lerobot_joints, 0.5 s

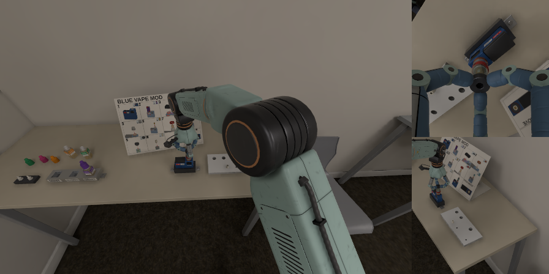R joints -28 33 73 -5 66 13, 510 267 982, -1 -1 -100, 96 29 -1, 20, tips 0 -19 131, 15 9 131, -15 9 132. Torso joints 246. Camera 57 206 1498, 73 -3 -69, -4 -100 0
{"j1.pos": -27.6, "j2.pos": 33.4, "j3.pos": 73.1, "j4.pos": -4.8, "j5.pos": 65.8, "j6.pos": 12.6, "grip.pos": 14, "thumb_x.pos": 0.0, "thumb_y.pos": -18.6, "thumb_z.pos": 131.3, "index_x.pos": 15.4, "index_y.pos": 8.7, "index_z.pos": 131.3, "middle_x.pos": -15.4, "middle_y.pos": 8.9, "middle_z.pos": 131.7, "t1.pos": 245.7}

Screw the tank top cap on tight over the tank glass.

{"j1.pos": -27.6, "j2.pos": 33.5, "j3.pos": 72.9, "j4.pos": -4.6, "j5.pos": 66.1, "j6.pos": 71.2, "grip.pos": 4, "thumb_x.pos": 0.0, "thumb_y.pos": -9.1, "thumb_z.pos": 125.5, "index_x.pos": 1.9, "index_y.pos": 1.7, "index_z.pos": 121.6, "middle_x.pos": -2.4, "middle_y.pos": 0.7, "middle_z.pos": 121.7, "t1.pos": 245.7}
